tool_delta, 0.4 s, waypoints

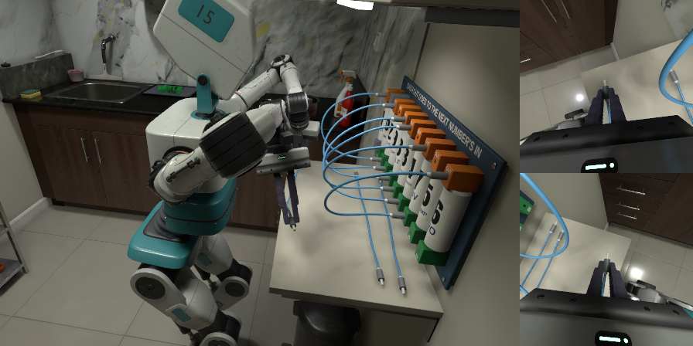R 97 477 641, 21 89 -40, -98 19 -9, 13. L 183 527 1093, 21 91 37, 94 -7 -34, 13. Base. Camera 582, 2 48 88, 100 -4 0

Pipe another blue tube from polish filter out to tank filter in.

R506455406542486470494 L518524492475496534487 B500500500
